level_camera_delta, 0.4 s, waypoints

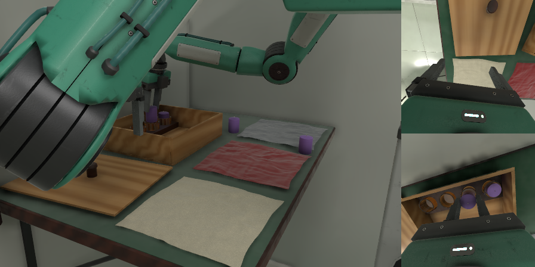R -160 273 1124, -15 98 10, 55 0 83, 37. L -163 219 653, 0 100 0, 56 0 83, 110. Base. Camera 371, 0 31 95, 100 -1 0

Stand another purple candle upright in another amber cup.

R500502501500500500498 L500500500500500500500 B500500500
